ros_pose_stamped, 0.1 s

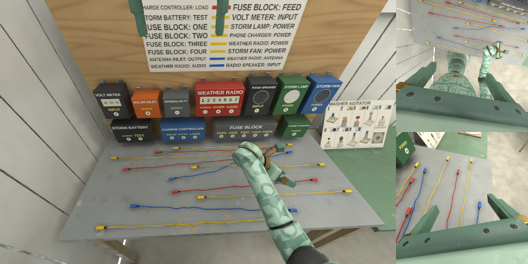R 442 -329 957, 8 -77 -64, -91 -31 26, 110. L 412 12 1439, 0 0 -100, 0 -100 0, 110. Base. Head -2 43. Camera 119 -3 1483, 74 -3 -68, -4 -100 0
right_pose: {position: {x: 0.4423, y: -0.3289, z: 0.9574}, orientation: {x: 0.767, y: -0.480, z: 0.261, w: 0.335}}
right_gripper: {position: 0.1100}
left_pose: {position: {x: 0.4116, y: 0.0125, z: 1.4392}, orientation: {x: 1.000, y: 0.001, z: 0.000, w: 0.000}}
left_gripper: {position: 0.1100}
base: {forward: 0.0000, left: 0.0000, turn_left: 0.000}
head: {pan: -0.037, tilt: 0.744}

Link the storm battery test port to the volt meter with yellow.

right_pose: {position: {x: 0.4457, y: -0.3107, z: 0.9547}, orientation: {x: 0.739, y: -0.552, z: 0.252, w: 0.293}}
left_pose: {position: {x: 0.4116, y: 0.0124, z: 1.4393}, orientation: {x: 1.000, y: 0.001, z: 0.000, w: 0.000}}
